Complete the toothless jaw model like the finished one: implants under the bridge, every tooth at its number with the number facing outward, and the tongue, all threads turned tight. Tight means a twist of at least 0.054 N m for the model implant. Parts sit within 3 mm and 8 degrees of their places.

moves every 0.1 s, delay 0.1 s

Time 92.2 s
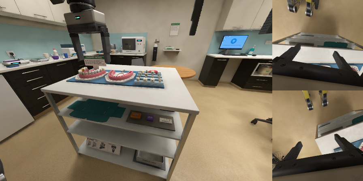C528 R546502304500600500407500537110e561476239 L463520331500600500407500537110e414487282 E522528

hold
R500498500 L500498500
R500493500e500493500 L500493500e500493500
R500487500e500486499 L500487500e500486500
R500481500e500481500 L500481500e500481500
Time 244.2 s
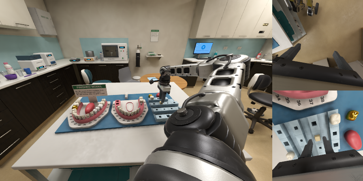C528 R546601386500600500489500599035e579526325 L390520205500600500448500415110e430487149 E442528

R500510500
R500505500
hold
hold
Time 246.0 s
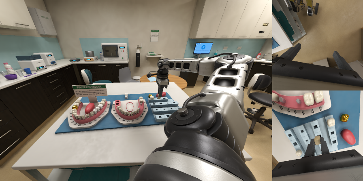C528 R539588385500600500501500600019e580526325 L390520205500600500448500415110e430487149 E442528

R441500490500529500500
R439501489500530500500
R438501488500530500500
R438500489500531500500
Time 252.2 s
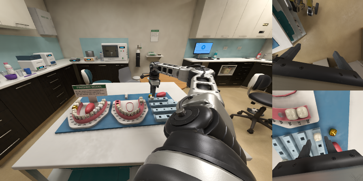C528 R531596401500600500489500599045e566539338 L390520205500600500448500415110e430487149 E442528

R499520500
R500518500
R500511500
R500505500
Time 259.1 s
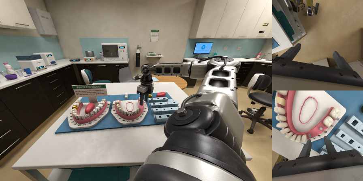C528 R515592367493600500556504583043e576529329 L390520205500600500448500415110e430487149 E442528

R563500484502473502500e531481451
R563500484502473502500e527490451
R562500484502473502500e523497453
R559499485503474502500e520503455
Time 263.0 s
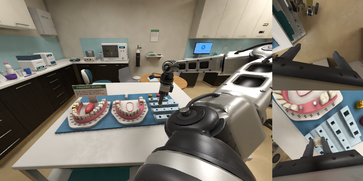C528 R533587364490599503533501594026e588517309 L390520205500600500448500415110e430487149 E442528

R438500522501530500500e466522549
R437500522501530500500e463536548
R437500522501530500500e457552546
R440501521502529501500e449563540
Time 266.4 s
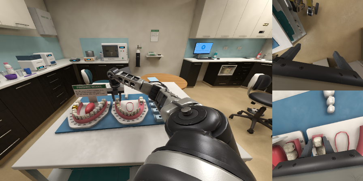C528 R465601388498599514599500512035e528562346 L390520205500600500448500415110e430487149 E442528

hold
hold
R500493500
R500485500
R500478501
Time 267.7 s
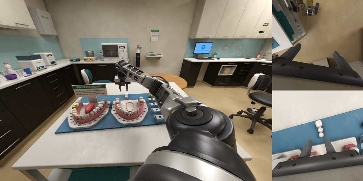C528 R477592413497595531600500509040e529556347 L390520205500600500448500415110e430487149 E442528

R503524508502501500500
R500522501
R500514500
R500506500
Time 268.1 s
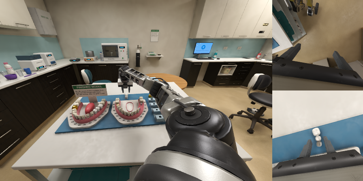C528 R478600417497594534600500508040e529558347 L390520205500600500448500415110e430487149 E442528

R500502500
hold
hold
R499503501
R499508502500499500500
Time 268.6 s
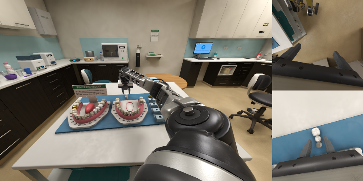C528 R478602417497594534600500508040e529559347 L390520205500600500448500415110e430487149 E442528

R500516502
R500521501
R499517500
R500510500
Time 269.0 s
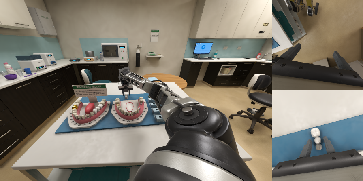C528 R478608418497594534600500508040e528560346 L390520205500600500448500415110e430487149 E442528

R500504500
hold
hold
hold
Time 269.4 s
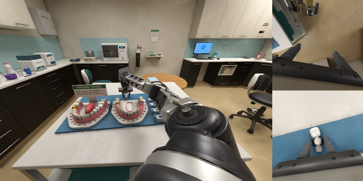C528 R478610418497594534600500509040e528561346 L390520205500600500448500415110e430487149 E442528

R500500500500500500460
hold
hold
hold
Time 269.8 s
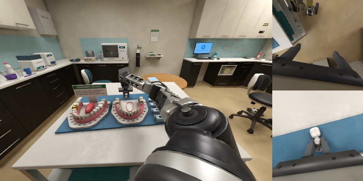C528 R478610418497594534600500509022e528561346 L390520205500600500448500415110e430487149 E442528

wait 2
R501494500
R502485497500501500500
R507468488500503500500
R514457476500505500500
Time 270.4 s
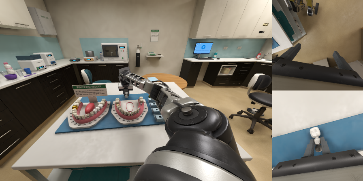C528 R479606417497594534600500507022e529560346 L390520205500600500448500415110e430487149 E442528

R524461461500508500500
R530473449499511500500
R533486444499512500500
R534496443499512500500
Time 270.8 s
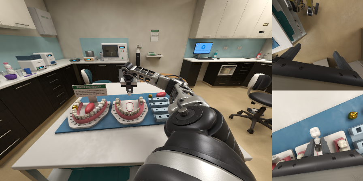C528 R489591399501594535600501494022e547553345 L390520205500600500448500415110e430487149 E442528

R533500443499512500500
R531501445498512500500
R526501455498510500500
R519501468499507500500
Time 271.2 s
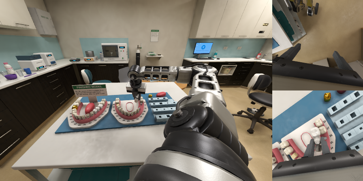C528 R503591376507594534597500477022e567537337 L390520205500600500448500415110e430487149 E442528

R510503482499504500500
R504504494
R501505499
R500504500
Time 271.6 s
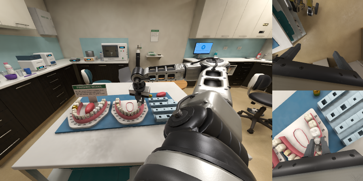C528 R507592369509594532596500472022e571530333 L390520205500600500448500415110e430487149 E442528

hold
R500501500
hold
hold
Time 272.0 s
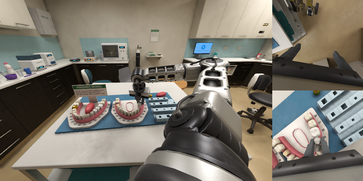C528 R507593369509594532596500473022e571530333 L390520205500600500448500415110e430487149 E442528

R500501500
R499503500
R499508500
R500513500
R500515500
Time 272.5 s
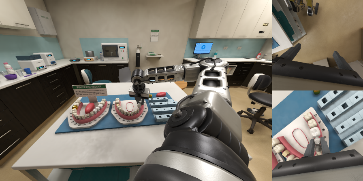C528 R507595369509594533596500473022e571531333 L390520205500600500448500415110e430487149 E442528

R500514500
R500510500
R500505500
hold
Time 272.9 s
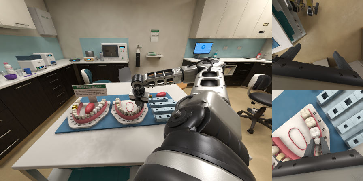C528 R507600369509594533596500473022e570531334 L390520205500600500448500415110e430487149 E442528

hold
R500500500500500500500
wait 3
R500500500500500500510
R500500500500500500509
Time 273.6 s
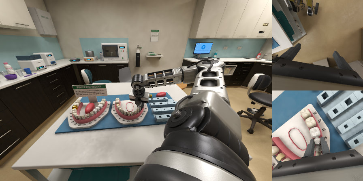C528 R507600369509594533596500473024e570531334 L390520205500600500448500415110e430487149 E442528

hold
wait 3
R500495500
R500488500
R501480500500501500500
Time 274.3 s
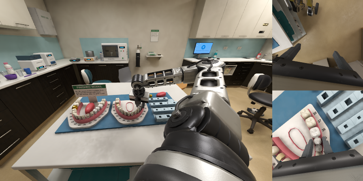C528 R507600369509594533596500473031e570531334 L390520205500600500448500415110e430487149 E442528

R501476501500502501515
R504483509499508504500
R509493518498516507500
R514499529497526512500
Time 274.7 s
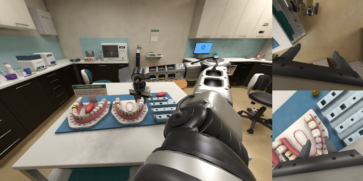C528 R508591371508594532594503467046e572529333 L390520205500600500448500415110e430487149 E442528

R518501539495535516500
R522501544494541516500
R522501546493543516500
R522500546492543515500
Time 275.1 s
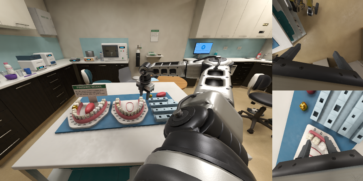C528 R515591386502597522565516426046e572529332 L390520205500600500448500415110e430487149 E442528

R522500546492542513500
R521500543492540510500
R519500539491537509500
R516503532492530507500
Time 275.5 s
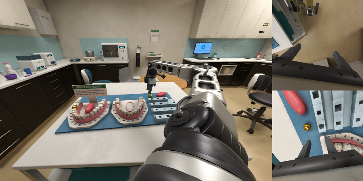C528 R525591406492599511505512401046e566538338 L390520205500600500448500415110e430487149 E442528

R512508524494523505500
R507516515496515502500
R503524507
R501523502500501499500
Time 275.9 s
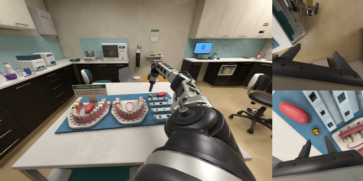C528 R530596417486599504467499406046e551550344 L390520205500600500448500415110e430487149 E442528

R501515501
R500507500
R499503500
hold
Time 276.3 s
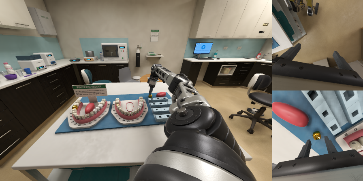C528 R530602417487599504467500406046e551551344 L390520205500600500448500415110e430487149 E442528

hold
hold
R500503501500501500500
R500507501500502500500
R500515501500502500500
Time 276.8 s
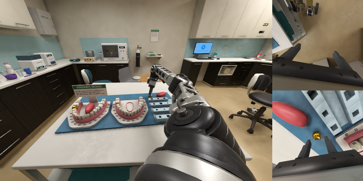C528 R530603417487599505467500406046e551551344 L390520205500600500448500415110e430487149 E442528

R500520501
R500517500
R500510500
R500504500
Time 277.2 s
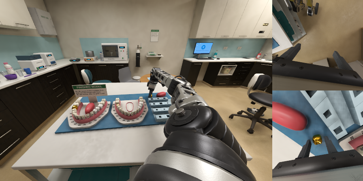C528 R530610418487599505465500406046e550553344 L390520205500600500448500415110e430487149 E442528

hold
R500500500
hold
R500500500500500500460
R500500500500500500460
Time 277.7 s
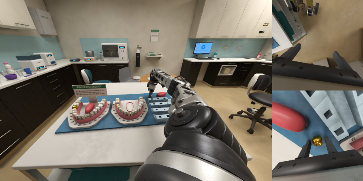C528 R530611418487599505465500406046e550554344 L390520205500600500448500415110e430487149 E442528

R500500500500500500469
hold
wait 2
R500494500
R498486498500498500500
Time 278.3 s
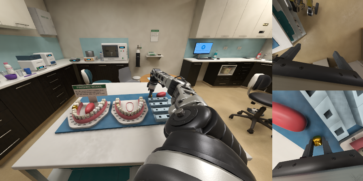C528 R530611418487599505465500406028e550554344 L390520205500600500448500415110e430487149 E442528

R492471494501491499500
R484460488501483498500
R474461480501472497500
R465471473500462496500
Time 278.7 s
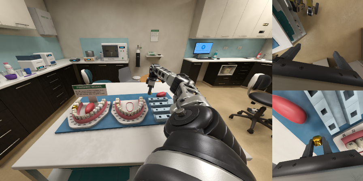C528 R525597414488599504483502401028e554549343 L390520205500600500448500415110e430487149 E442528

R460484469500457496500
R458495468500455497500
R458500468499455498500
R459501469498455498500
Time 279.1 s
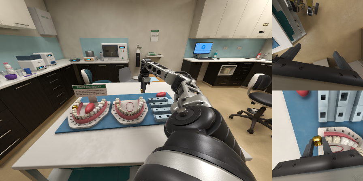C528 R508591400494600499547502412028e552550344 L390520205500600500448500415110e430487149 E442528

R459500469498456498500
R459500469498456499500
R459500469497455500500
R459500469496455500500e474506504
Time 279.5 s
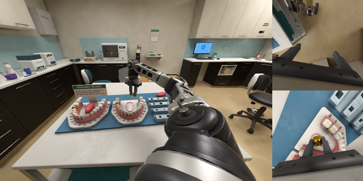C528 R492591388499600494588498453028e545553345 L390520205500600500448500415110e430487149 E442528

R460500469496457501500e472501505
R462500471496460502500e474498504
R471500478496469501500e480496502
R481500486497479501500e486493502
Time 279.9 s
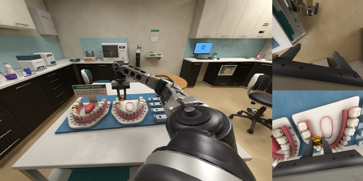C528 R475591375504599489599498517028e534554347 L390520205500600500448500415110e430487149 E442528

R491502493499490501500e495495501
R497504498500497501500e501499500
R500505500e502500500
R500504500
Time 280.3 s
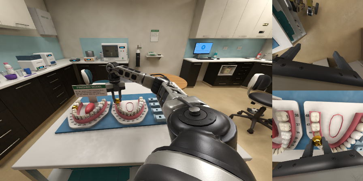C528 R469592371505599487593500536028e530553348 L390520205500600500448500415110e430487149 E442528

hold
hold
hold
R500502501
R500504500
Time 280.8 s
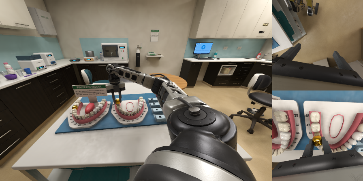C528 R469593371505599487593500536028e531553348 L390520205500600500448500415110e430487149 E442528

R500508500
R500512500
R500515500
R500515500
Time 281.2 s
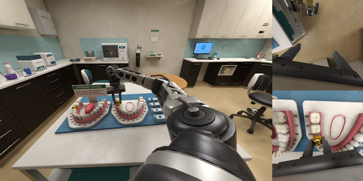C528 R469597371505599487593500536028e531554347 L390520205500600500448500415110e430487149 E442528

R500510500
R500505500
hold
hold
